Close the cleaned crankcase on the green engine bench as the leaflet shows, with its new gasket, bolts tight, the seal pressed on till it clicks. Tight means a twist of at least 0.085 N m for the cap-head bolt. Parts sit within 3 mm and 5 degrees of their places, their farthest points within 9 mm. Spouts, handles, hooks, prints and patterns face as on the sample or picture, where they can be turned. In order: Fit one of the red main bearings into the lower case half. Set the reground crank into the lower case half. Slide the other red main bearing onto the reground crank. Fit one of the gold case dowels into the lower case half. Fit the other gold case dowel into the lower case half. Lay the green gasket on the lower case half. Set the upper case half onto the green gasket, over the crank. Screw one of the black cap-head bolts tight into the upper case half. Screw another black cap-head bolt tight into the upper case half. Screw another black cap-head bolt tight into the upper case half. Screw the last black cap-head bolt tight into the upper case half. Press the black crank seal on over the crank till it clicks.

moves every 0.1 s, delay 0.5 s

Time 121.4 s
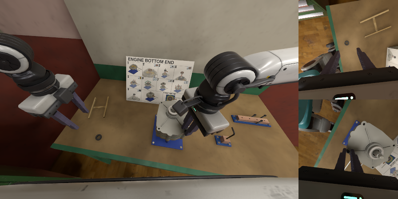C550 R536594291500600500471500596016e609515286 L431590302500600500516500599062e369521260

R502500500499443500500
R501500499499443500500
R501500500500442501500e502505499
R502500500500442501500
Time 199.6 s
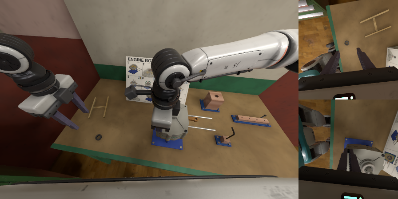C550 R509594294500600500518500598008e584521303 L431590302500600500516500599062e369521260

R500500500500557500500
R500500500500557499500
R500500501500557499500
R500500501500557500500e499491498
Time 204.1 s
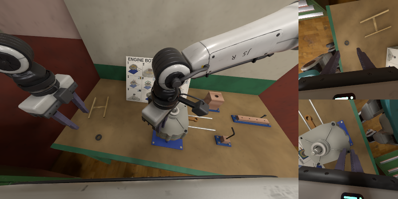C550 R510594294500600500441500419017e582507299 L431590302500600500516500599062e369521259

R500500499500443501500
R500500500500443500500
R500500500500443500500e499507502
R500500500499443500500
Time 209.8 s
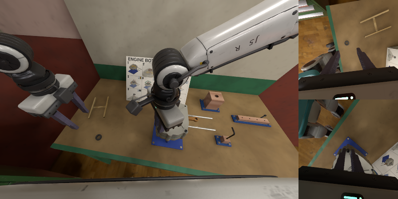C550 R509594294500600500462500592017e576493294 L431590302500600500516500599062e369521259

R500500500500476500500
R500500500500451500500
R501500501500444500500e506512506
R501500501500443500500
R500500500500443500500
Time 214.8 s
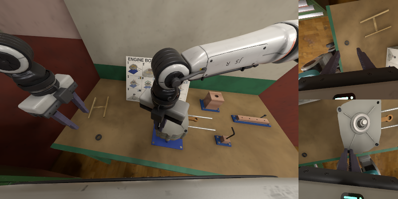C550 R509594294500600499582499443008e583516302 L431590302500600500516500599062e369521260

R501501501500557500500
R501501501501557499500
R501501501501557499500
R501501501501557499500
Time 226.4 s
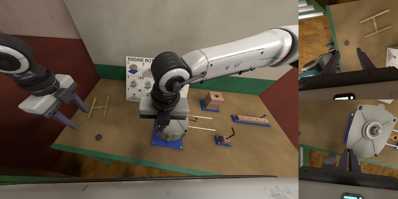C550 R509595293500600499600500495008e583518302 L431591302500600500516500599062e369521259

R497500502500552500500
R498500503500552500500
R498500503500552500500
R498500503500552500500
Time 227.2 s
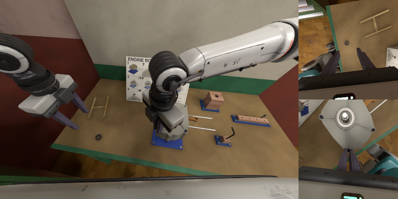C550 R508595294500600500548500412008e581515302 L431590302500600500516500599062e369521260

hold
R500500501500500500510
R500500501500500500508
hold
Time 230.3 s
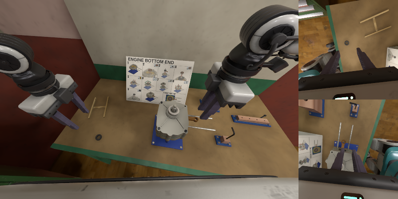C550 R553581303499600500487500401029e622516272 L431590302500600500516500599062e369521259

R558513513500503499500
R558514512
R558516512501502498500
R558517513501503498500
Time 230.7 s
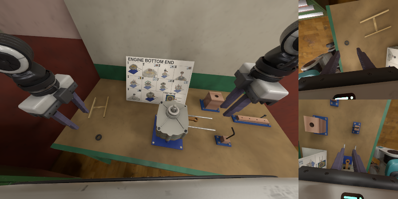C550 R579585308499600500483500402029e632525255 L431590302500600500516500599062e369521259

R557517513500503499500
R557518513500503499500
R557520513501503499500e499497508 Le500501500
R556521513501502499500
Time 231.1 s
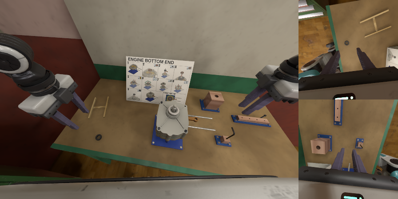C550 R605591313499600499479499402029e636530245 L431590302500600500516500599062e369521259

R556521513501502498500
R554525512500503498500
R549526512
R542527511501502499500
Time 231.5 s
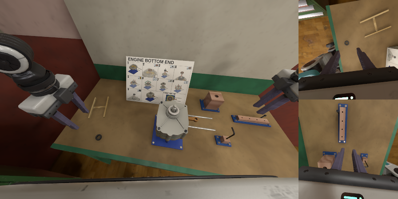C550 R631598317499600499474499403029e636532243 L431590302500600500516500599062e369521259

R528523508
R514518505
R505510503
R502503502
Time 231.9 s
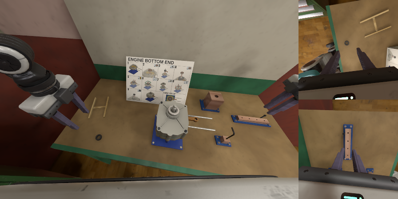C550 R652607321499600499471499404029e634532251 L431591302500600500516500599062e369522260

hold
R500500501500500499500
hold
R500500500
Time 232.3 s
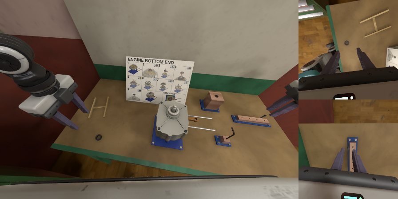C550 R668617324499600500469499405029e630535262 L431591302500600500516500599062e369522259

R500501499
R498505499
R496510499
R496511499
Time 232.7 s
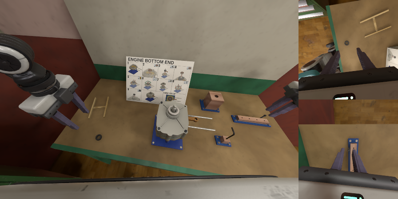C550 R669619325500600500469500405029e630536263 L431591302500600500516500599062e369522260

R498511499
R500508499
R500505501
hold
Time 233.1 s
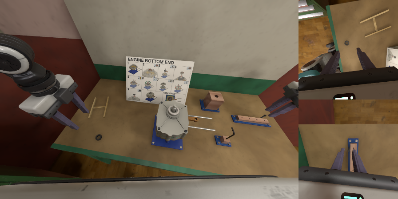C550 R668620325500600500469500405029e630536262 L431591302500600500516500599062e369522260

hold
R500500499500500500472
hold
R500500500
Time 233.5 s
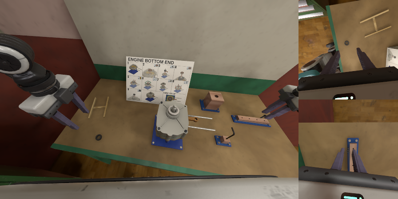C550 R667624324500600500469500405029e630537262 L431591302500600500516500599062e369522260

hold
hold
hold
hold
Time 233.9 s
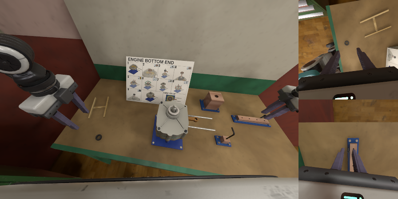C550 R667625324500600500469500405029e630537262 L431591302500600500516500599062e369522260

hold
R500492500
R499482500
R494474500500497500500
R485469500500492500500
R471466499500483500500
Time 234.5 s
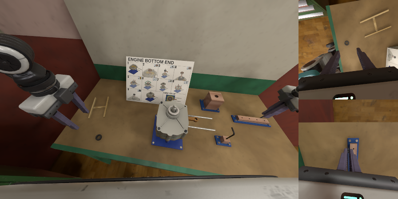C550 R667625324500600500469500405009e630537262 L431591302500600500516500599062e369522260

R457465498499475501500
R449467498499471501500
R446470498499469501500
R445473498499468501500e501493495
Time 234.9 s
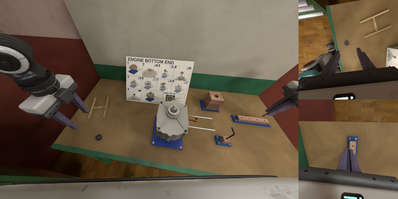C550 R666618324500600500471500404009e631535260 L431591302500600500516500599062e369522260

R443475498499467501500e499492500
R442476498499467501500e498493505
R442477498499466501500e497494509
R441478498499466501500e495491514
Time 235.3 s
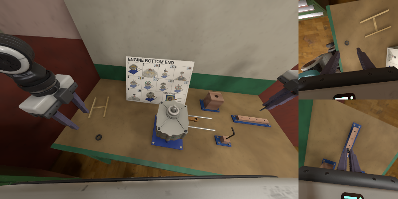C550 R646601324501600501511500401009e634531250 L431591302500600500516500599062e369522260

R441480498499466501500e493489518
R441481499499466501500e491486521
R441481499499466501500e488485525
R441482498499466501500
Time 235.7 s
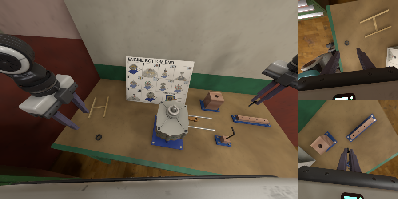C550 R624591324501600501552500414009e634529249 L431591302500600500516500599062e369522260

R441484498500466501500
R440486499500466501500
R440487499499466501500
R440491498499465501500e471486533
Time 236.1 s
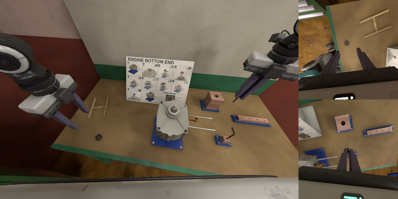C550 R595580323501600500591499458009e631523257 L431590302500600500516500599062e369522260

R442496498500467501500e469488531
R454504499500474501500e474493524
R468512499500481501500
R484517500500490501500
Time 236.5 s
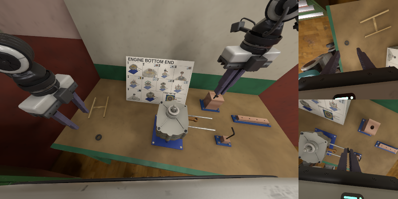C550 R571574323501600500600499504009e623517270 L431590302500600500516500599062e369522260

R495517500
R500511500
hold
hold
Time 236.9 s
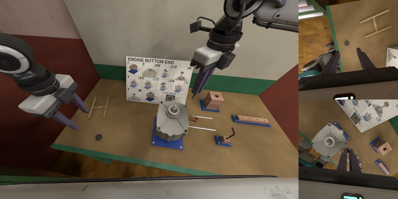C550 R545573322501600499585500553009e611512284 L431590302500600500516500599062e369522260

hold
R501506500
R502512500
R501516500
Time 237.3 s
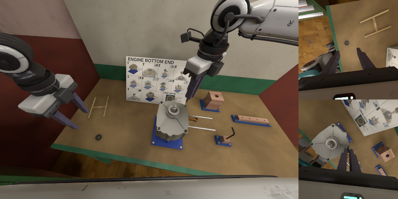C550 R542579322500600500581500558009e608514287 L431590302500600500516500599062e369522260

R500516500
R500513500
R500509500
R500505500
hold
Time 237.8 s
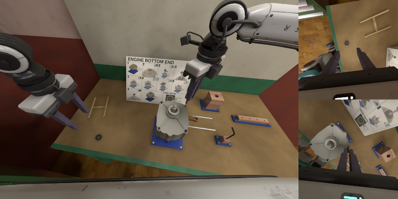C550 R543581322500600500582500558009e609516287 L431590302500600500516500599062e369522260

hold
R500507500500491500500
R500514500500483500500
R500516500500481500500
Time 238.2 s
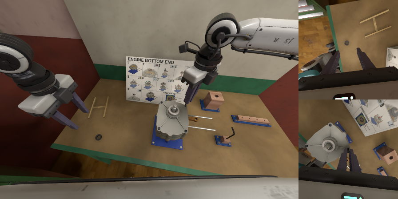C550 R543587322500600500582500558009e609518287 L431590302500600500516500599062e369522260

R500514500500486500500e500504501
R500508500501513500500e500499500
R500502502501543500500e499497500
R500502502500556500500
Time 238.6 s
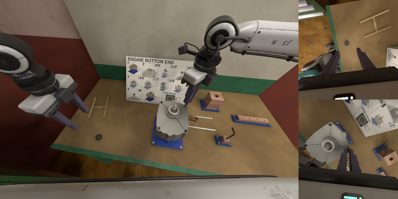C550 R543589322500600500578500562009e609519288 L431590302500600500516500599062e369522260

R500502502500559500500
R501502502501559500500e500496499
R501502502501559499500
R501502502500560499500
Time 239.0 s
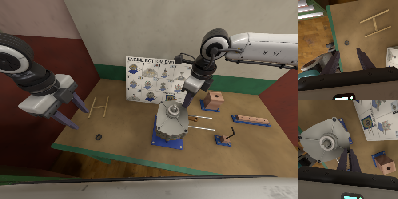C550 R543594322500600500573500569009e609521288 L431591302500600500516500599062e369522260

R501502502500559499500e498494500
R501502502501559499500
R501502502501559499500
R502502502500559499500
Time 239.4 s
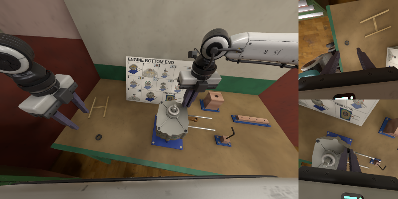C550 R543594322500600499600500500009e609520288 L431590302500600500516500599062e369522260

R502502502500559499500e498495500
R502502502500559499500
R502502501500560499500
R502502501500560499500e498494500
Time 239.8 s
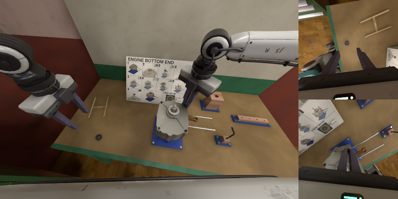C550 R543594322499600500553500415009e609518288 L431591302500600500516500599062e369522260

R502502501500559499500
R502502501500559499500
R502502501500559499500e497494500
R501502501500559499500
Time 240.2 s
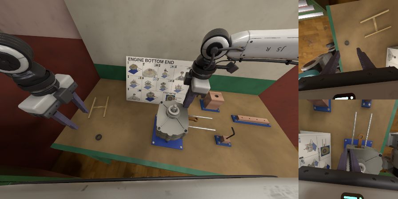C550 R543594322499600500478500402009e609516288 L431590302500600500516500599062e369522260

R501502501500559499500
R501502501500559499500e497493500
R501502501500559499500
R501502501500559499500
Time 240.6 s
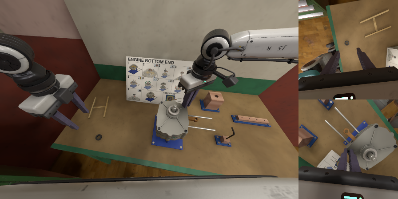C550 R543594322499600500406499467009e608514287 L431591302500600500516500599062e369522260

R501502501500559499500e496492500
R501502501500559499500
R501502501500555499510
R500501502500534499508
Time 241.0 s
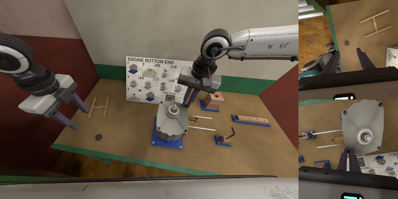C550 R543594322499600500415500553009e607511287 L431590302500600500516500599062e369522260

R500500502500512499500
hold
hold
hold
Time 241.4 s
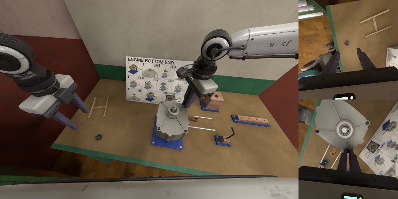C550 R543595322499600500489500599009e607508286 L431591302500600500516500599062e369522260

hold
hold
hold
hold
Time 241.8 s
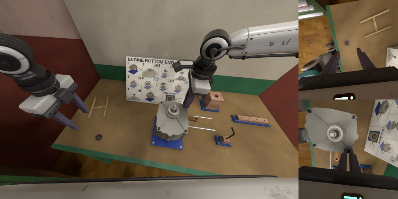C550 R543595322500600500519500598009e606507286 L431591302500600500516500599062e369522260

R500498499500475500500
R500498498499451500500e504504499
R500499499499443500500
R500499500500442500500
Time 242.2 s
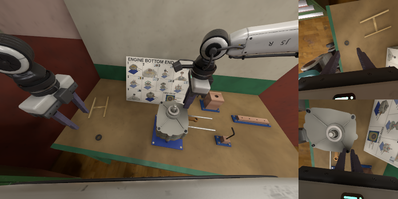C550 R543595322500600500519500598017e606507286 L431591302500600500516500599062e369522259

R500500500500442501500e503506500
R500501500500442501500
R500500500500442500500
R500500500500442500500e501505501
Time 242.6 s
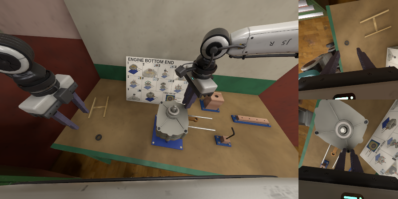C550 R543594322500600500471500596017e606508286 L431591302500600500516500599062e369522260

R500500500500442501500
R500500500500443500500
R500500500500442500500e500504501
R500500500499442500500
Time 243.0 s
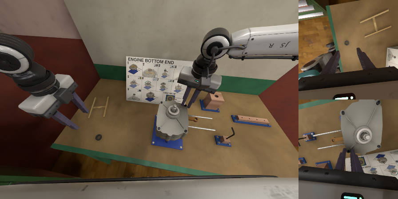C550 R543594322500600500407500538017e607511287 L431590302500600500516500599062e369522260

R500500500499442500500
R500500500500442501500
R500500500500442501500e501503500
R500500500500442500500
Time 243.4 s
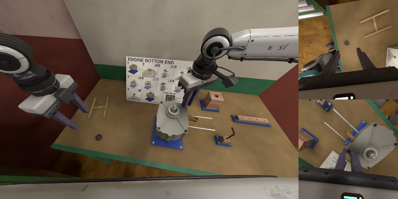C550 R543594322500600500412500452017e608514287 L431590302500600500516500599062e369522260

R499500500500443500500
R500501500499443500500
R501500500499442500500e501502500
R500500500500442501500
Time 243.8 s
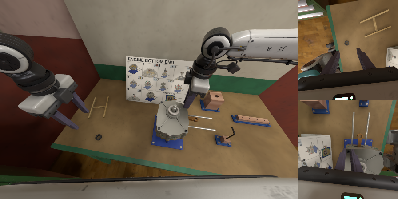C550 R543594322500600500483500401017e609517287 L431590302500600500516500599062e369522259

R499499500500442501500
R500500500500442500500e500504501
R500501500500442500500
R500500500500442500500
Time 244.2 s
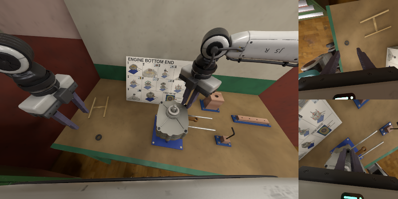C550 R543594322500600500557500418017e609519288 L431591302500600500516500599062e369522260

R500500500500442500500e500500500
R500501500500446500500
R500501500500467500500
R500501500500489500500
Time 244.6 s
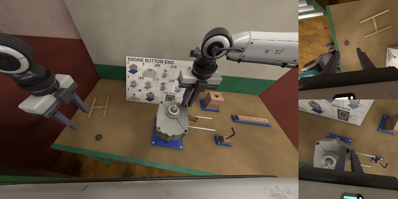C550 R543594322500600500600500504017e609520288 L431591302500600500516500599062e369522259

R500500500
hold
hold
hold
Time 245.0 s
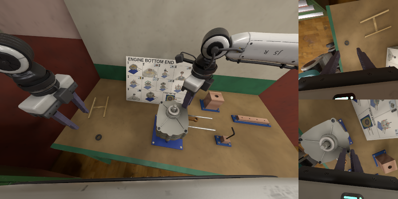C550 R543594322500600500566500575017e610521288 L431590302500600500516500599062e369522260

R500500501500500500484
hold
hold
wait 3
R500501500500504500500
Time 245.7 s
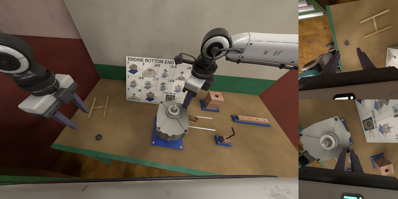C550 R543594322500600500563500578017e609522288 L431590302500600500516500599062e369522260

R500501500500525500500
R500501500500547499500
R500501500500556499500e499495500
R500501500500557500500
